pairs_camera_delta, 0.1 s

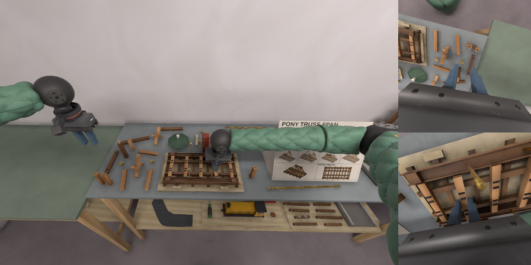R 82 159 774, -2 62 78, -100 -2 0, 15. L -413 34 592, 0 73 69, -100 -2 1, 28. Base. Head 1 43. Camera 1593, 0 -73 -69

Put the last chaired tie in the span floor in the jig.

R: position x=-1 y=+1 z=+0 rotation rx=+0.1 ry=-0.5 rz=+0.4 grip=-15 | L: position x=-1 y=+0 z=+0 | base forward=+0 left=+0 turn_left=+0.0 | head pan=-0.1 tilt=+0.0
